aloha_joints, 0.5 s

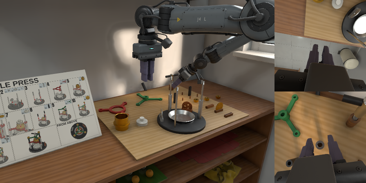R joints 13 13 -42 56 -8 -17 22, 515 -99 88, 56 32 -76, 50 -87 0, 36. L joints -37 -4 8 132 20 -95 -28, 210 311 281, 0 1 -100, 0 -100 -1, 13. Torso joints 757. Base. Camera -401 715 505, 80 -48 -36, -51 -86 -1
[-0.649, -0.062, 0.141, 2.301, 0.343, -1.654, -0.494, 0.13, 0.233, 0.235, -0.735, 0.981, -0.139, -0.303, 0.390, 0.38, 0.757, 0.000, 0.000, 0.000]

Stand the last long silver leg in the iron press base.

[-0.649, -0.063, 0.141, 2.300, 0.343, -1.655, -0.495, 0.13, 0.235, 0.232, -0.736, 0.972, -0.138, -0.300, 0.388, 0.00, 0.757, 0.000, 0.000, 0.000]
